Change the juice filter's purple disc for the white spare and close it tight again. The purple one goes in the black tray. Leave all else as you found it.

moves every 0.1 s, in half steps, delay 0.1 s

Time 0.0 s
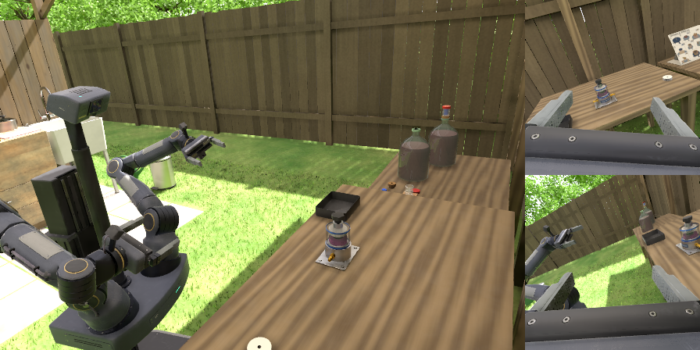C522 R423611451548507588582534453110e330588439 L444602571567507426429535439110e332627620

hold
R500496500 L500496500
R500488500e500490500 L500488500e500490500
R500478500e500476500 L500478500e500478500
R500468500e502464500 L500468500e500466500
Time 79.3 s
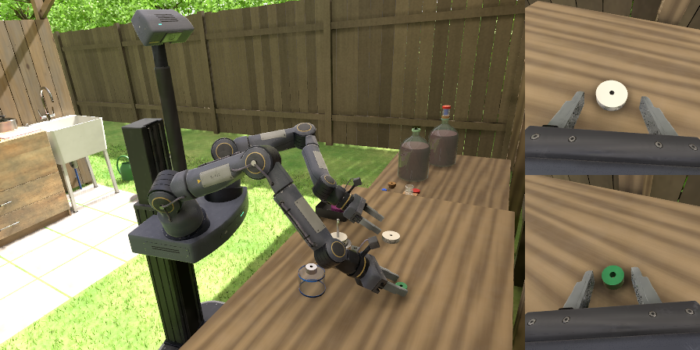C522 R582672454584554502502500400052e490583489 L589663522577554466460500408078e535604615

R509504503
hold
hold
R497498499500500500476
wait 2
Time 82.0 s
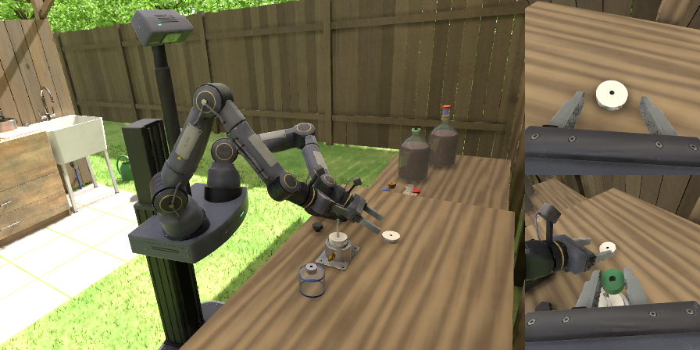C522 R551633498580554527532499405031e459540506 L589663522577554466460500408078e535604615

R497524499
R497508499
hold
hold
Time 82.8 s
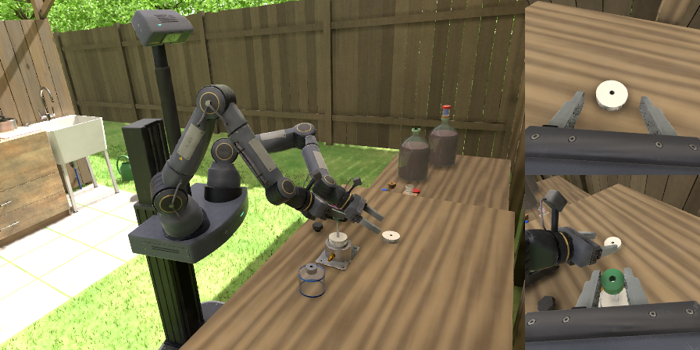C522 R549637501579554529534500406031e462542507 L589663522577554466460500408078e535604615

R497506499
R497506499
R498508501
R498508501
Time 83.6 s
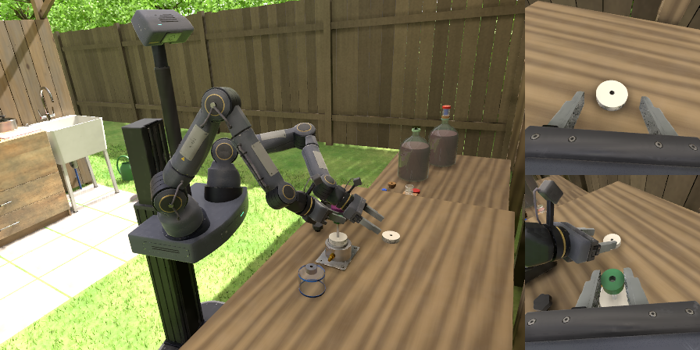C522 R549641501579554529534500406031e465544507 L589663522577554466460500408078e535604615

hold
R498520501 L509512496
R498542501 L519524492
R497554499 L524532489
R497550499 L524528489
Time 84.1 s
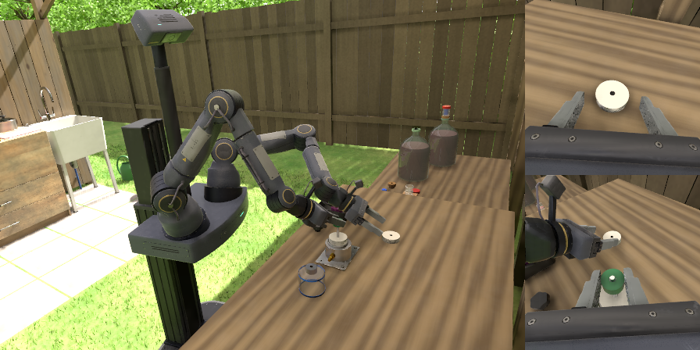C522 R549645501579554529534500406031e468547508 L591666521577554466460500408078e535606613

R497540499 L521522488
R497524499500500500521 L519514492
R497510499 L516512494
L514510493
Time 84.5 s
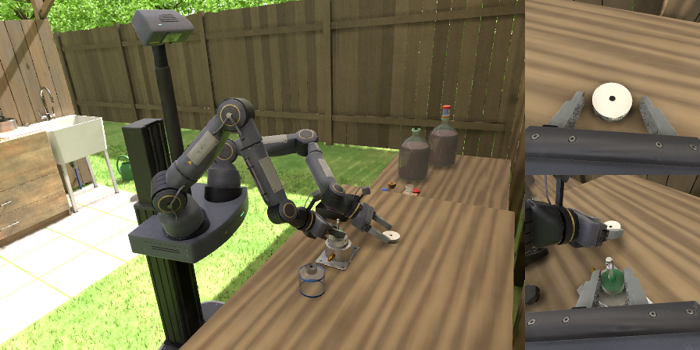C522 R549653501579554529534500406031e475553507 L596671519577554466460500408078e535610610

R498500501 L508506494
hold
hold
L498496501500500500476
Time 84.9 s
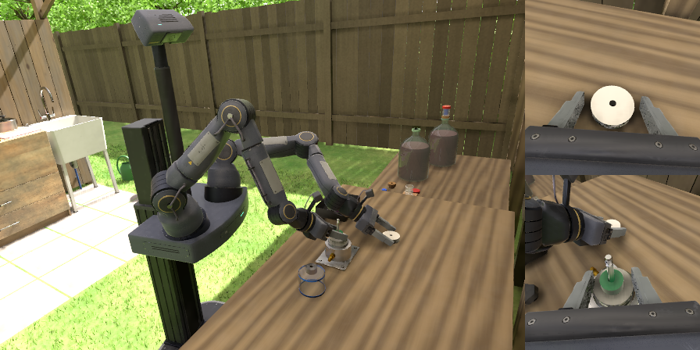C522 R549654501579554529534500406052e475553507 L598673518577554466460500408078e535612608

hold
L497498499
hold
hold
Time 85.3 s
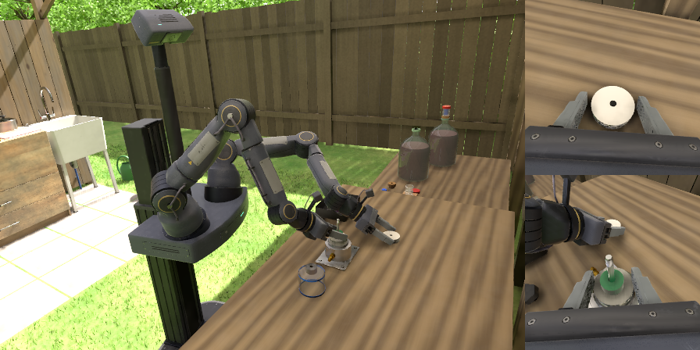C522 R549654501579554529534500406052e475553507 L598673518577554466460500408062e535612608

hold
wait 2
R481486493e491490501 L498474501
R462474487500500500540 L494450499
R441464477500502500540 L478428493500504500500
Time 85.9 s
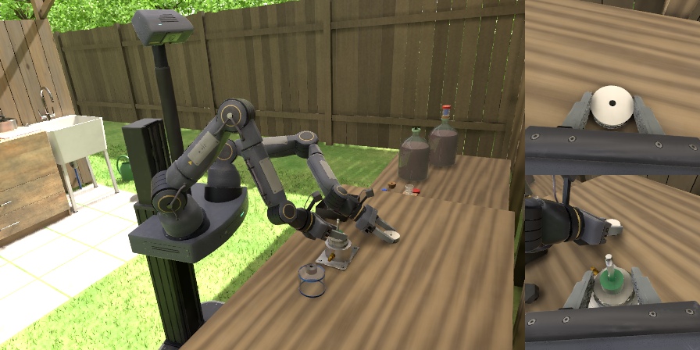C522 R548654500579554529534500406052e474552508 L598671518577554466460500408056e535610608

R428462464500506500540 L458418485500508500500
R424474447500516500540 L437424477500514500500
R422490434499526503500e466478482 L420434470500518500500
R424500426501530504500e474484486 L410442466500520500500
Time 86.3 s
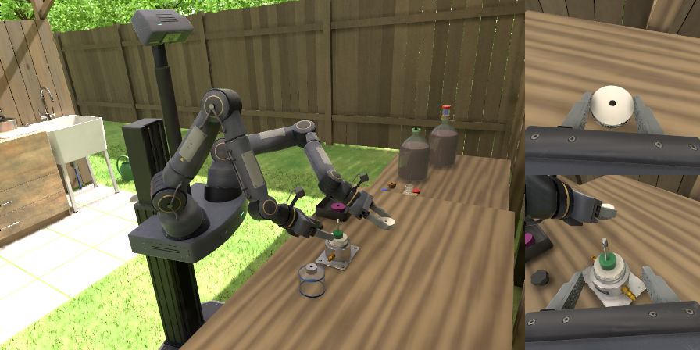C522 R536647495580554526531499405081e464544503 L593657516576554463456500410056e534599611

R427502426499532503500 L409444465500520500500
R424504423499534503500 L409444465500522500500
R426508425501534504500 L407444466500522500500
R437516427501530504500 L408444467498520501500
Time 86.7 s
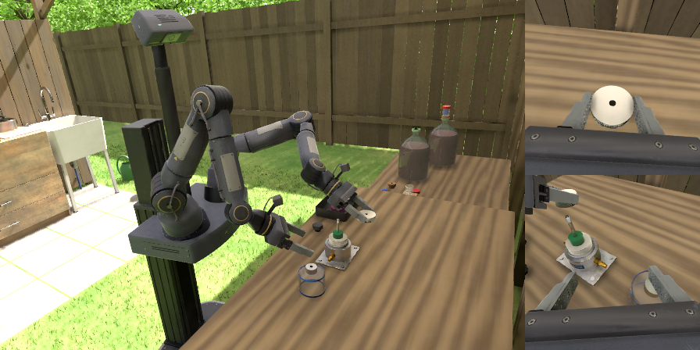C522 R518647477583556505506500400100e459541499 L572644508568554451442500419056e532589611

R452526436499526503500 L410446466498520501500e490468492
R482532462498516501500 L423464472500518500500e494482487
R504530485 L437484477500514500500
R509516499 L463510488500508500500
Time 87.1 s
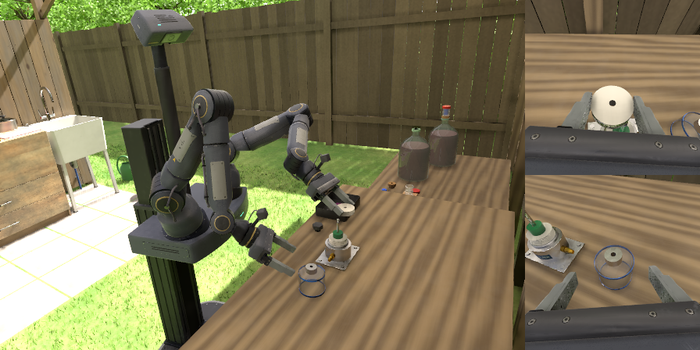C522 R509653464581558490487500401100e462544495 L553633501560554441430500428056e530582610

R503506501 L485526496
L496522501
hold
hold
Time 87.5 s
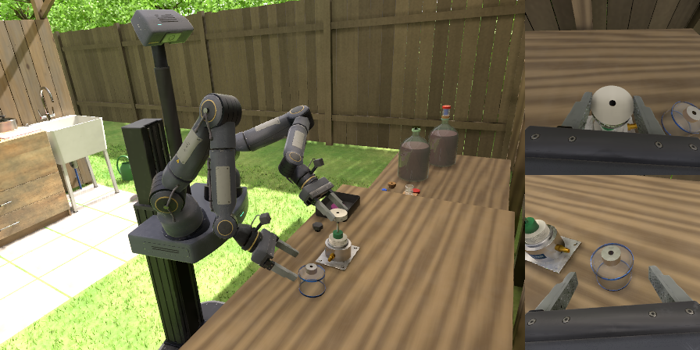C522 R510655464581558489487500401100e466547494 L548637499558554439428500431056e531584608

hold
L498500501
L499506503
L499510503
L498510501
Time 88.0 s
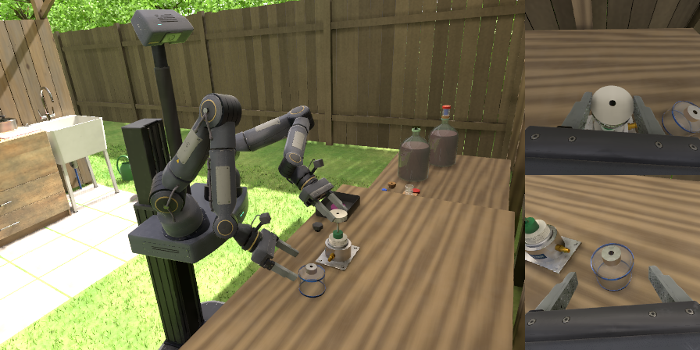C522 R510655464581558489487500401100e466547494 L548638499558554439428500431056e531585608

L498510501
L498510501
L498506501
hold
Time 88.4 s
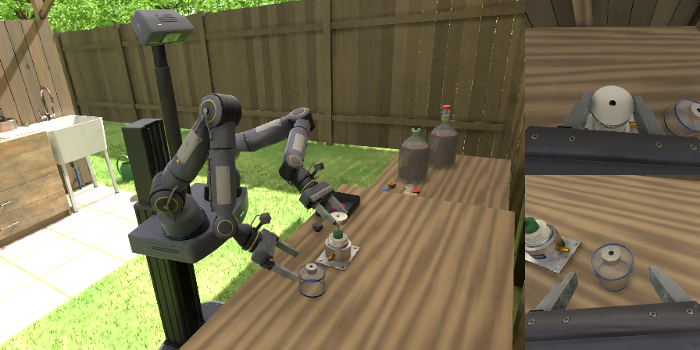C522 R510655464581558489487500401100e465547494 L548640499558554439428500431056e532587608

hold
R514514500 L498516501
R531532496 L498532501
R543544496 L500540500
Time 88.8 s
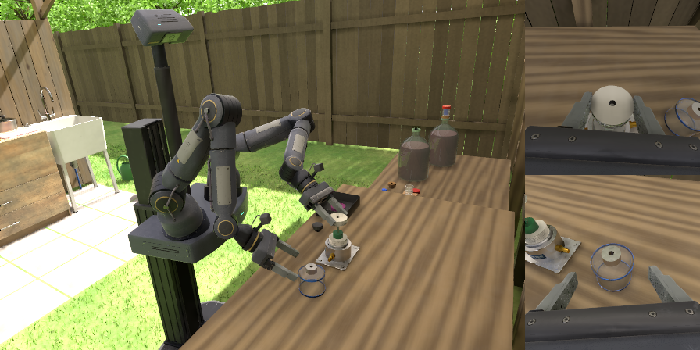C522 R511656464581558489487500401100e467548494 L548642499558554439428500431056e532588608

R543542496e549548505 L498534501
R535534496 L497526502
R529526497 L497518502500500500522
R524518496
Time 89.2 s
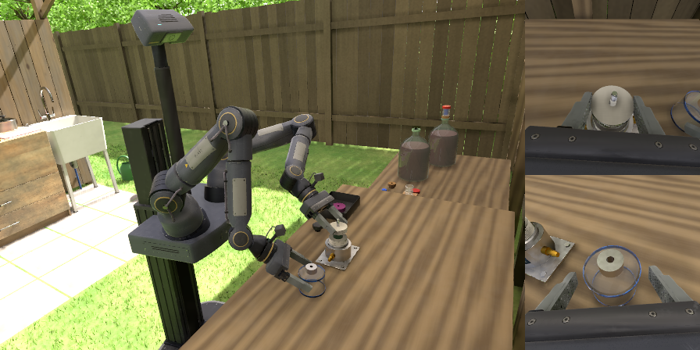C522 R520665462581558489487500401100e477557495 L549650499558554439428500431056e533593607

R521514498 L498500501
R512510499
hold
hold
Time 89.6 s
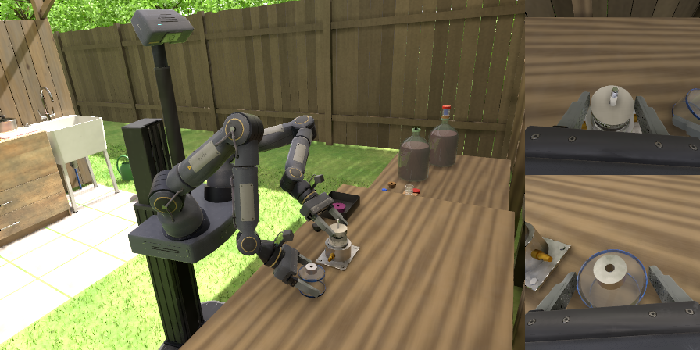C522 R525669462581558489487500401100e480561495 L548651499558554439428500431070e534594606

R498498501500500500471
hold
hold
hold
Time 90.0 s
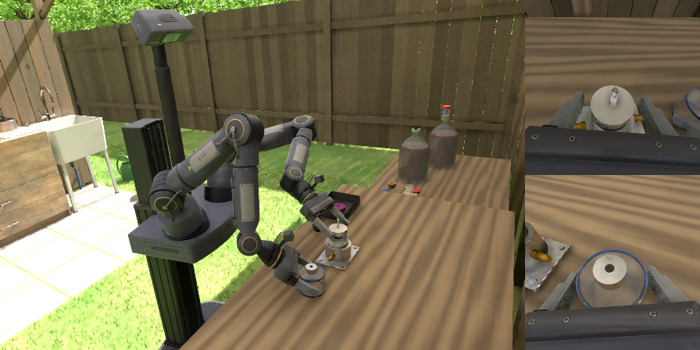C522 R525669462581558489487500401086e480561495 L548651499558554439428500431078e534594606

hold
hold
hold
R498498501500500500495
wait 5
R497472499 L486486514
R499444503 L472474531500500500478
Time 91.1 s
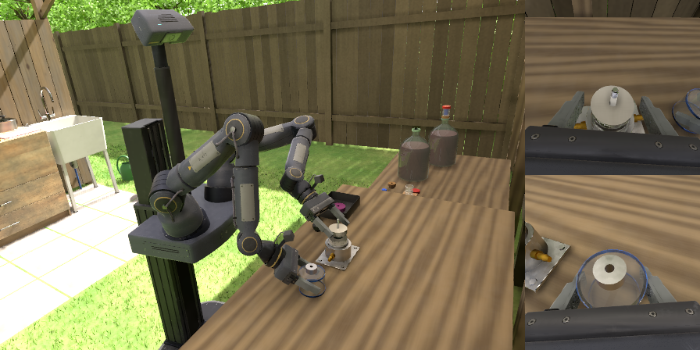C522 R525668462581558489487500401075e480561495 L548651499558554439428500431078e534594606

R510422522500494500500 L460466548505500504500
R526412543500486500500e434430527 L456470561511500509500e483448543
R541416564500478500500 L468484560518500517500e480446542
R549426578500474500500 L485506553524500522500
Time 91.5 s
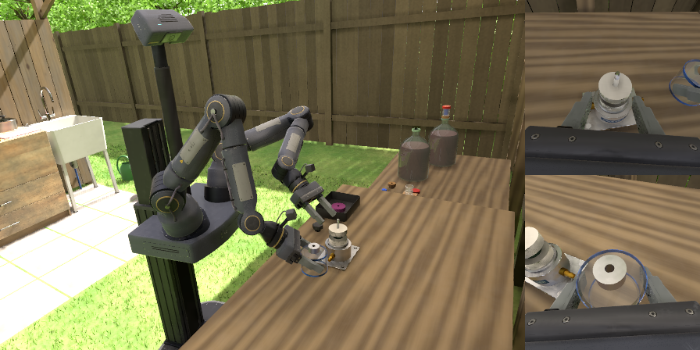C522 R529652468581558495494500400075e468548498 L540644510555560442428500431056e531586613

R554432581500472500500 L494514545527500525500
R556432583500470500500 L496516544528500527500
R553434583501470497500 L495516542527498525500
R552434585501470497500e476484507 L494516545527498525500
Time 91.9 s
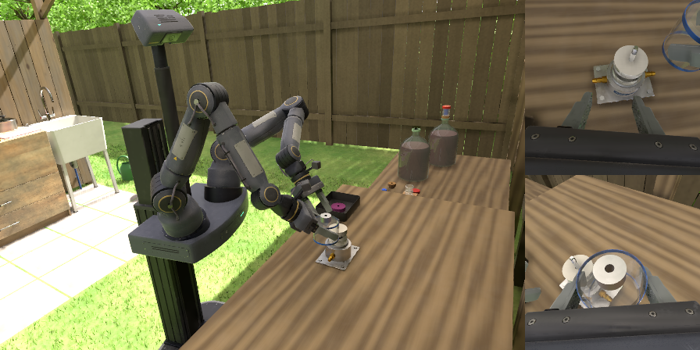C522 R541638485580559512515500401075e457539501 L539647520543579456428500431056e527576618

R548446579500474500500 L493514543527500525500
R541466569500478500500 L493512543527500525500
R526508545500484500500 L493514543527500525500
R510544522 L494514545528500527500
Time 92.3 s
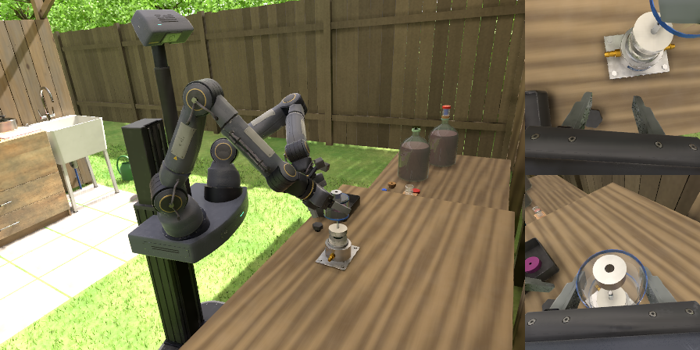C522 R551629501577558526533500405075e454537503 L538651529527593473428500430056e525574620

R501560504502498499500 L493516543527500525500
R498562501 L490520543527500525500
R497558499 L490528543526500524500e514530493
R497546499 L494536538522500522500e516534492
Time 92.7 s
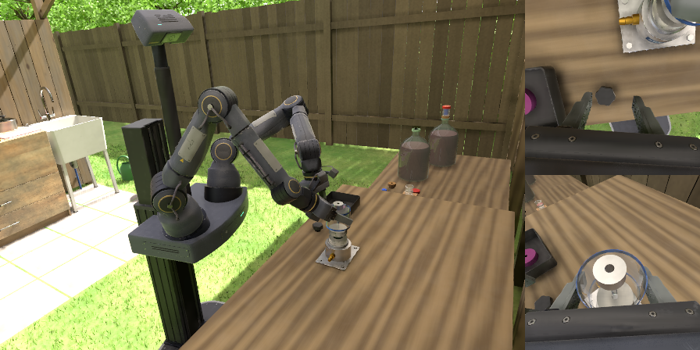C522 R552642502576558528535500406075e463543504 L537655538508599492428500431056e527576619

R497524499 L496540522513500513500
L497536507
L497522502
hold
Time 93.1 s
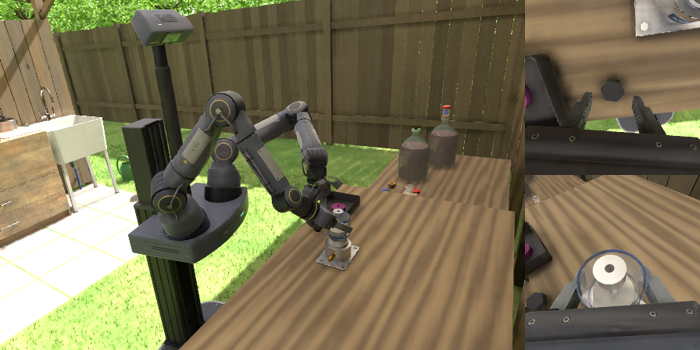C522 R552647502576558528534500406075e468547504 L536663542500600500428500431056e529582617

hold
R497498499
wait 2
R497500499
R497502499
R497506499
R497508499
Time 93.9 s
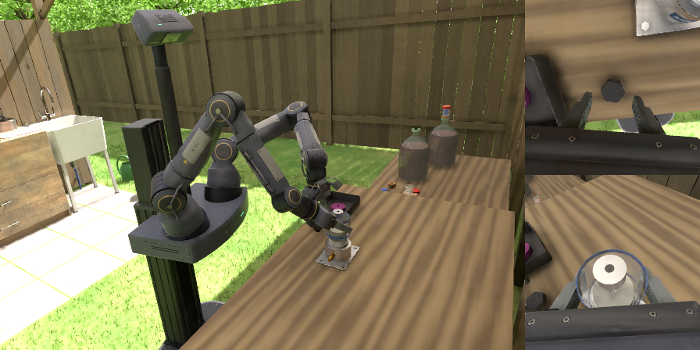C522 R552647502576558528534500406075e468547504 L536663543500600500428500431056e529582617

R498508501
R498506501
R497506499
R497508499
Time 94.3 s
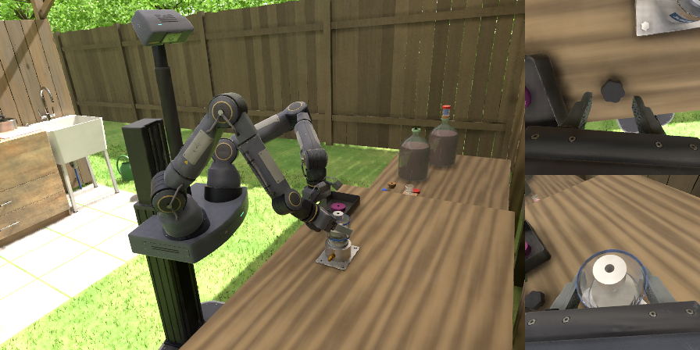C522 R552649502576558528534500406075e470548504 L536663543500600500428500431056e529582617

R497506499
hold
hold
R497514502 L499518498
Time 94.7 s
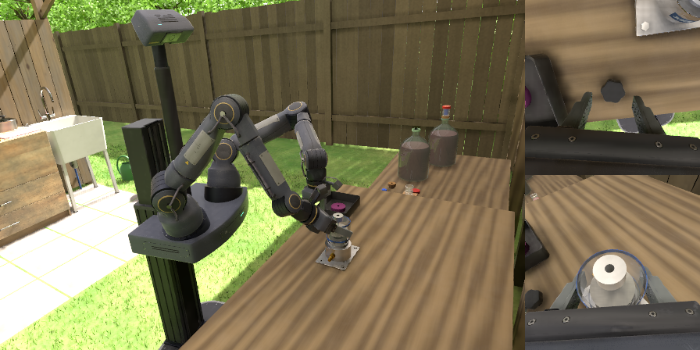C522 R552651502576558528534500406075e471549504 L536663543500600500428500431056e529582617

R498528501e523522509 L499536498
R497528499e523522509 L500540500
R498518501500500500525 L500534500
R497506499 L498528501
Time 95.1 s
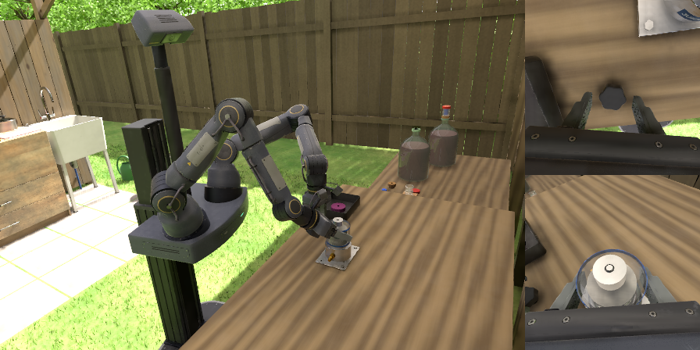C522 R552655502576558528535500406075e474552505 L537669542500600500428500431056e531585616

L497524499
R497498499 L497514499
hold
hold
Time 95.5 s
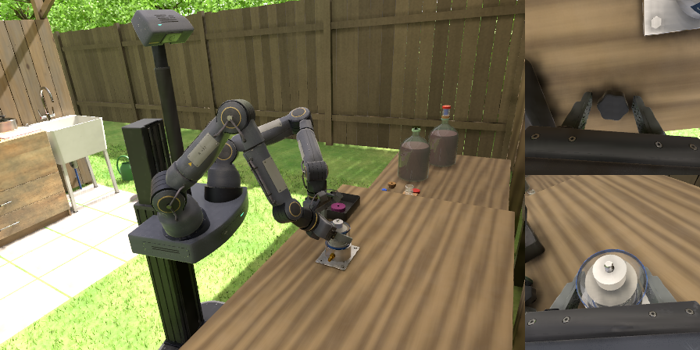C522 R551656502576558528534500406075e475553505 L537674542500600500428500431056e532588615

L498498501500500500472
hold
hold
L497498499
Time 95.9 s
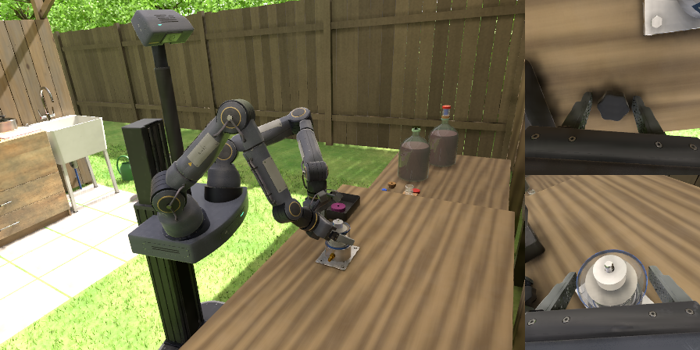C522 R551656502576558528534500406100e475553505 L537675542500600500428500431049e532588615

hold
hold
hold
hold
R479486494 L498482501
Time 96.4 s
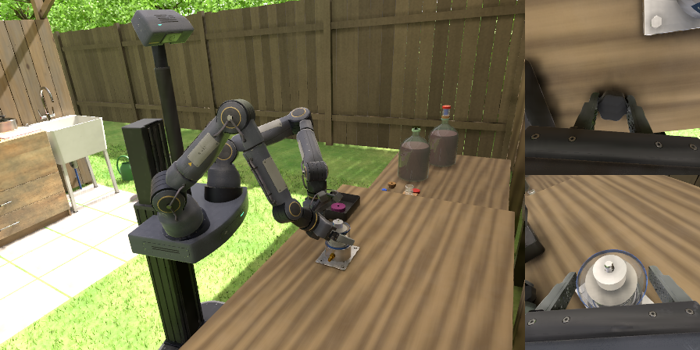C522 R551656502576558528534500406100e475553505 L537675542500600500428500431036e532588615

R461470488 L499462498
R441452480 L499440491
R430444470500502500500 L503428479500492500500e493476490
R435442450500510500500 L508428461500458500500
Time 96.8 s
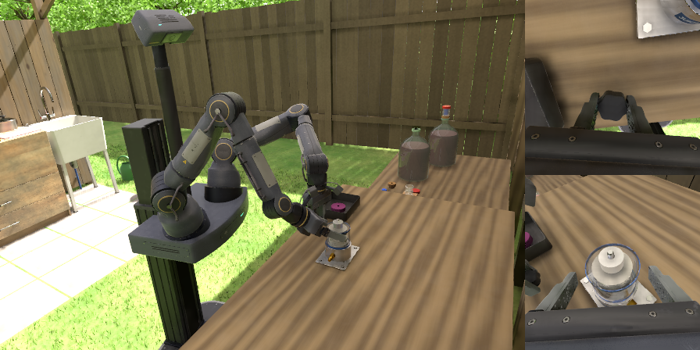C522 R542649499577558528534500406100e468547503 L537665541500600500428500430036e530584616

R453444433500518500500 L513436443500422500500
R477450415500528500500 L517442431500402500500
R498462407500534500500e470484491 L517446431500400500500
R508466403500536500500e483492497 L518448430502400499500
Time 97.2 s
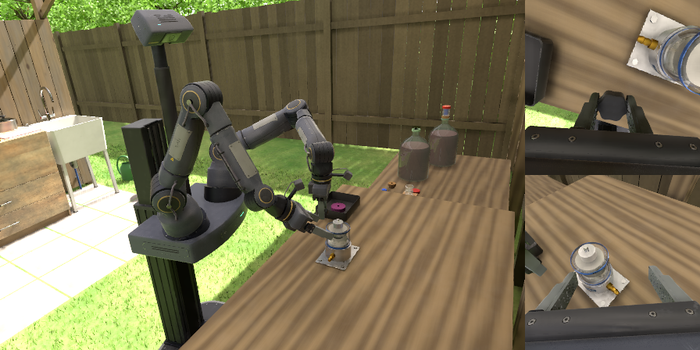C522 R534638483580558515519500402100e453538498 L540652529500600500478500402036e528578606

R509464405499536498500 L518448430502400499500
R507464406499536498500 L515446430499398498500
R505468415500534500500 L515446432499400498500
R503474433500528500500 L516450434500400500500
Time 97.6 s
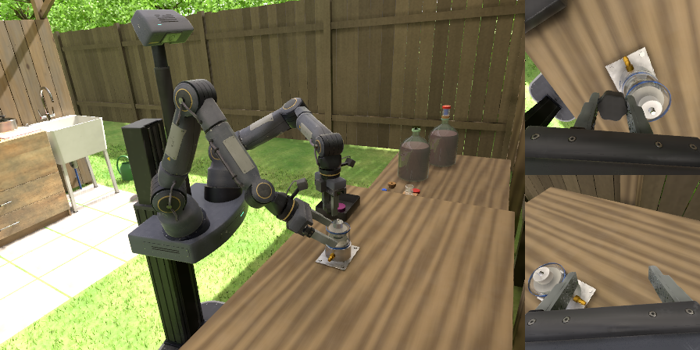C522 R536631463581558494493500400100e449536496 L544641514500600500550500413036e525573591

R502482456499518498500 L514458438500400500500e479506425
R501490480499508498500 L510480455499400498500
L506504469499404498500
L503520486500440500500
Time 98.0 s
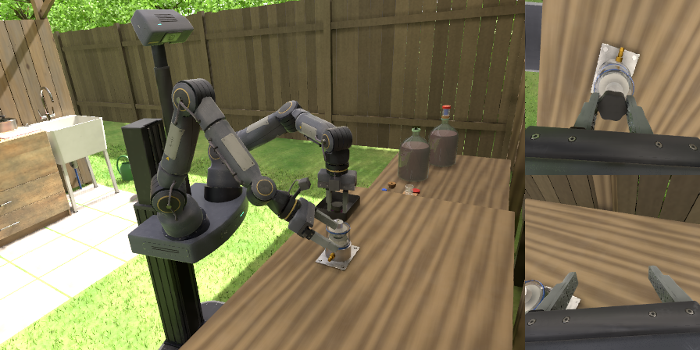C522 R537628454581557485481500402100e449536496 L547635502500600500595500470036e520573576

L501524497500478500500
L499516503
hold
hold
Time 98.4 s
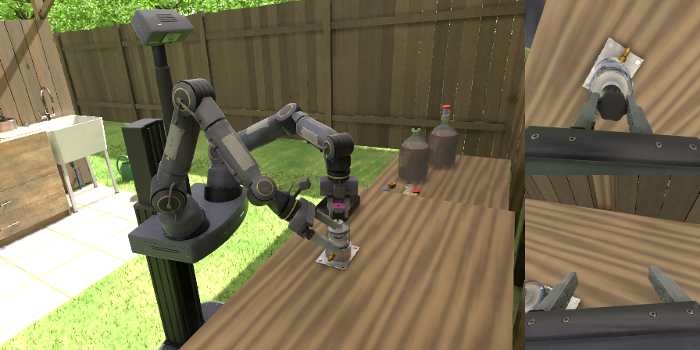C522 R537628455581557485481500402100e449536496 L547639500500600500599500487036e520575573

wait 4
R498498504
hold
hold
hold
L497500502
L495504503
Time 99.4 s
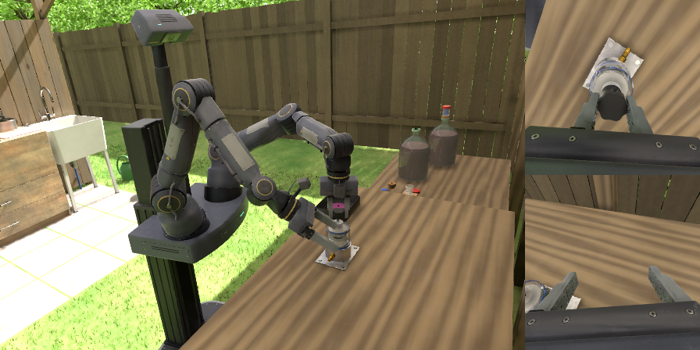C522 R537628455581557485481500402100e449536496 L547639500500600500599500487036e520575574

L495506503
L497506502
L498506501
L498508501
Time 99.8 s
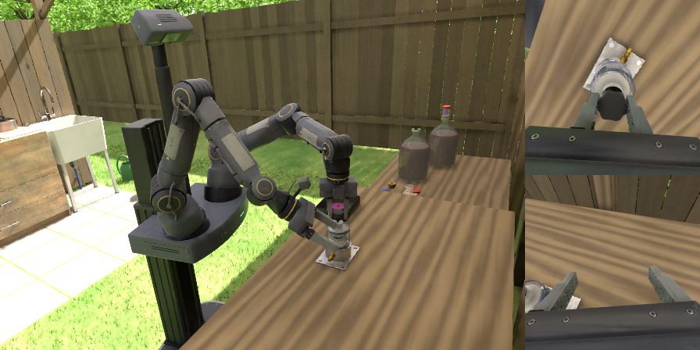C522 R537628455581557485481500402100e449536496 L547640500500600500599500487036e520575574

L499508503
L498506504
L498498501
hold
hold
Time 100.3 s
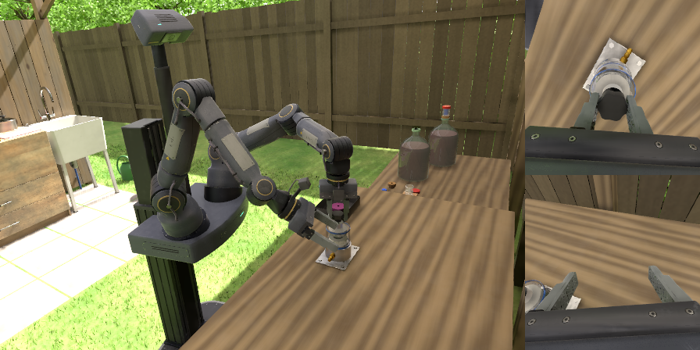C522 R537628455581557485481500402100e449536496 L547641500500600500599500487036e520576574

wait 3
L498500501500546500500
L498500501500592500500
L498500501500612500500
L498500501498614501500
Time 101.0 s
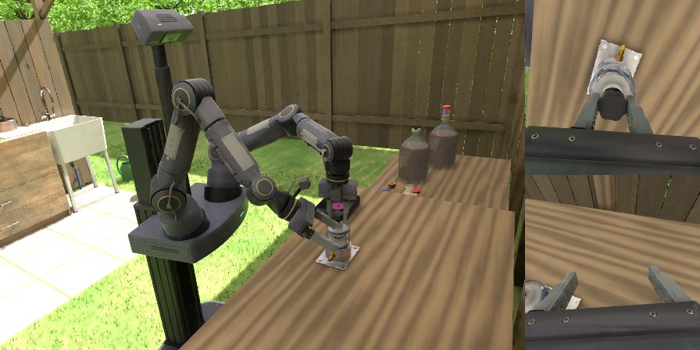C522 R537628455581557485481500402100e449536496 L547641500500600501590500456036e521577574

L498500501498614501500
L498500501500614500500
L497500499500612500500
L497500499500612500500
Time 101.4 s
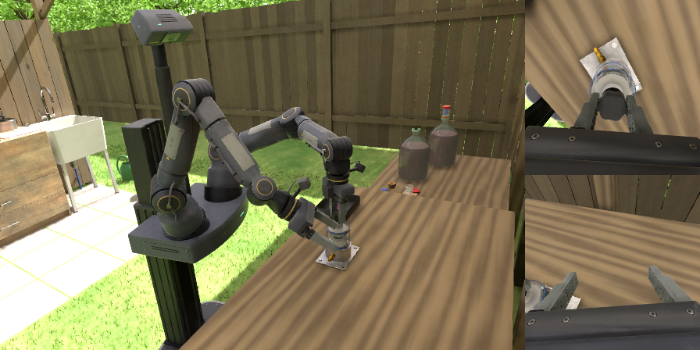C522 R537628455581557485481500402100e449536496 L547641500500600500527500404036e523579575

L497500499498612501500
L497500499498616501500
L497500499500616500500
L497500499498614501500
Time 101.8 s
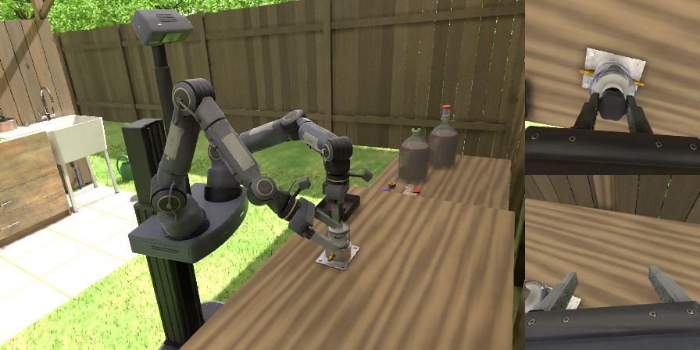C522 R537628455581557485481500402100e449536496 L547641501500600500447500415036e524582575

L497500499498612501500
L497500499498614501500
L496500501498614501500
L496500501499612503500
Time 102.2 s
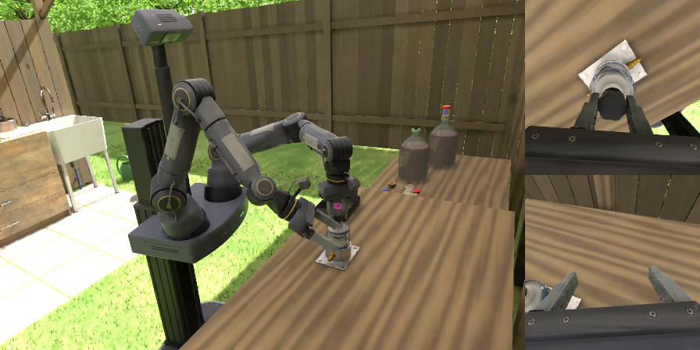C522 R537628455581557485481500402100e449536496 L547641501500600500401500483036e525584576

L496500501501614502500
L496500501499616503500
L496500501499614503500
L496500501501612502500
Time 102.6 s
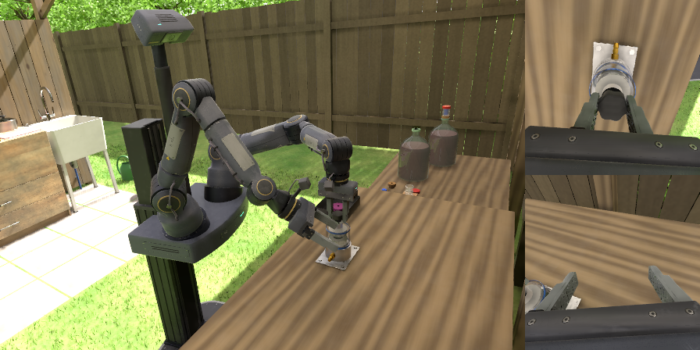C522 R537628455581557485481500402100e449536496 L547641501500600500421500562036e526586576

L496500501501612502500
L496500501501616502500
L496500501501612502500
L497500502501614502500
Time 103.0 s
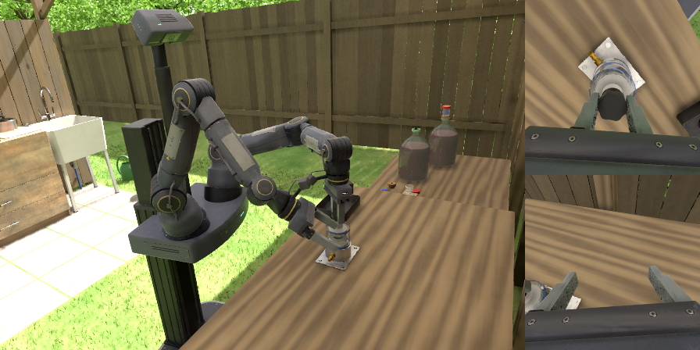C522 R537628455581557485481500402100e449536496 L547642500500600500492500600036e526588576

L497500502501616502500
L497500502500606500511
L497500502500568500500
hold
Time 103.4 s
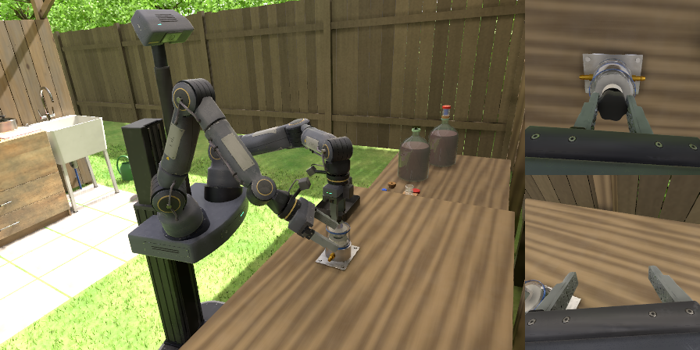C522 R537628455581557485481500402100e449536496 L547642500500600500567500574036e527589576

hold
hold
hold
L498498501500500500500
hold
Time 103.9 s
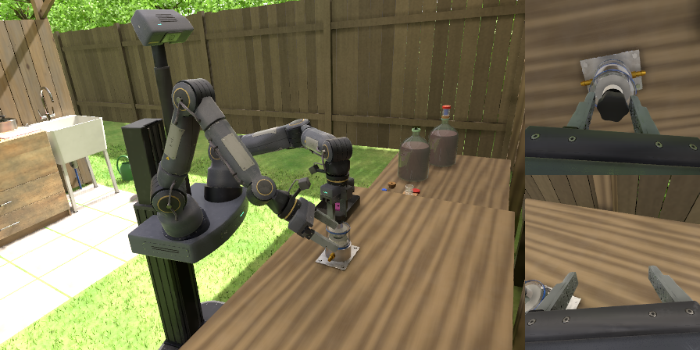C522 R537628455581557485481500402100e448536496 L547642500500600500576500565047e527590576

hold
hold
L499500503500454500500e501506497
L498500501500406500500
L498498501500390500500
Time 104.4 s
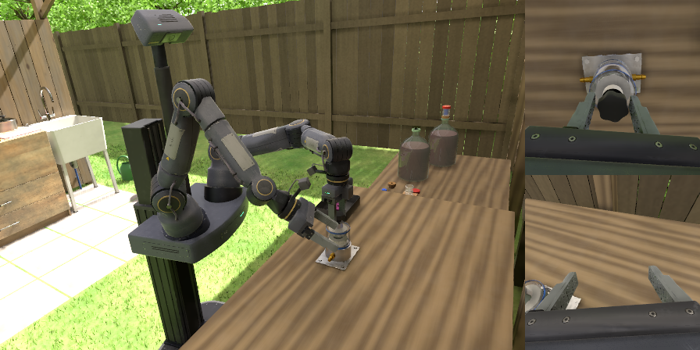C522 R537628455581557485481500402100e448536496 L547642500500600501559500581047e527590576

L498496501500386500500
L499498503502386499500
L498498501502386499500
L497498502500388500500
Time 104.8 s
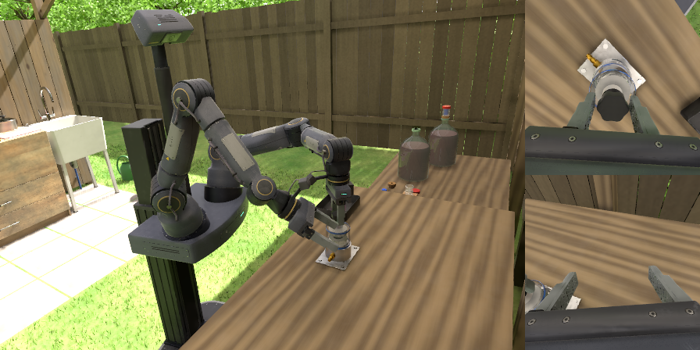C522 R537628455581557485481500402100e448536496 L547642500500600501480499598047e526588575

L497498502499386498500
L499500503499386498500
L498498501500386500500
L498498501500384500500e499498498
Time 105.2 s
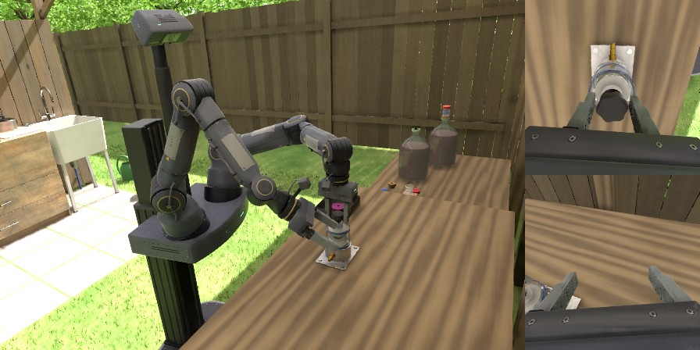C522 R537628455581557485481500402100e448536496 L547642500500600500414499551047e526586576

L498498501500386500500
L499500503500386500500
L498498501502386499500
L497498502502388499500
